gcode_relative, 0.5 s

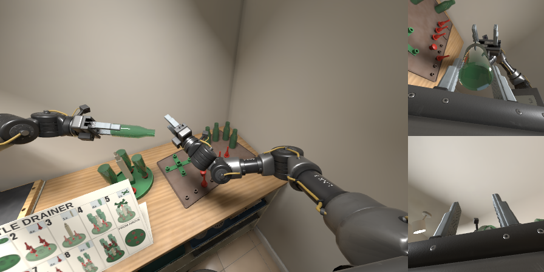R 628 56 380, 78 57 25, 31 0 -95, 56. L 596 242 387, 2 -97 -25, -53 -22 82, 49. Base. Head -9 40. Camera 135 -13 713, 75 -12 -65, -15 -99 0

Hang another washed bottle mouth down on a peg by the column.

T1 G91 G1 X4.0 Y-1.5 Z-0.4
T2 G91 G1 X-23.7 Y18.8 Z-19.1 A21.0 B0.9 C1.0 S39.5
